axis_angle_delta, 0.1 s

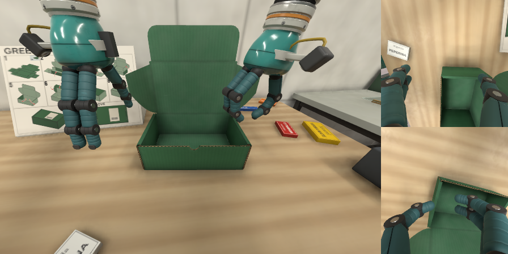R 443 -122 140, -2 15 -99, -32 93 15, 36, tips 0 -27 138, 12 26 139, -12 26 139. L 417 154 153, -1 0 -100, 100 -1 -1, 126, tips 0 75 145, 12 -74 147, -12 -74 147. Base. Head 0 33. Camera 197 0 270, 84 0 -55, 0 -100 0

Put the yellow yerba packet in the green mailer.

right position: 0.0 0.0 0.0; gripper: 11.6; thumb: 0.0 -4.4 0.8; index: 0.0 4.3 0.8; middle: 0.0 4.3 0.8
left position: 0.0 0.0 0.0; gripper: 12.6; index: 0.0 0.0 0.0; middle: 0.0 0.0 0.0
